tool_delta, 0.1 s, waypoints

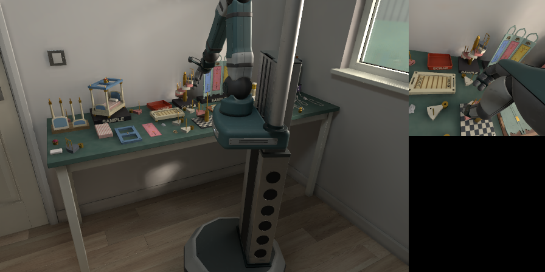R -40 439 1498, -36 93 3, 7 0 100, 45, tips 15 17 124, 21 77 125, 4 77 125. Base. Camera 1479, 1 45 89, 100 -3 0

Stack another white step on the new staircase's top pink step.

R500500500500500501501t500500500i500500500m500500499 B430492631
